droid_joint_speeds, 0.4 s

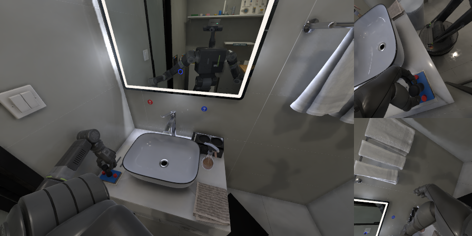R joints -6 32 45 120 93 -70 74, 384 -363 1127, 41 91 9, 85 -35 -39, 96, tips 15 -12 123, 21 106 124, 4 106 125, -13 107 122, -28 104 102. L joints -30 43 49 90 63 -100 -89, 131 608 811, -28 31 -91, -47 78 41, 29, tips 16 -24 124, 24 -67 125, 6 -68 124, -10 -43 56, -22 -42 51. Torso joints 334. Base. Head 35 36. Camera 67 50 1440, 65 47 -60, 58 -82 -1

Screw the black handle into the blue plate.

[0.00, 0.00, 0.00, 0.00, 0.00, 0.00, 0.00, 0.00, 0.000, 0.000, 0.000, 0.000, 0.000, 0.000, 0.000, 0.000, 0.000, 0.000, 0.000, 0.000, 0.000, 0.000, 0.000, -0.01, 0.00, 0.00, 0.01, 0.01, 0.00, -0.02, 0.64, 0.001, 0.023, 0.004, 0.002, -0.017, 0.002, 0.000, -0.016, 0.002, 0.000, 0.000, 0.000, 0.000, 0.000, 0.000, 0.000, 0.000, 0.000, 0.000, 0.00, 0.00]
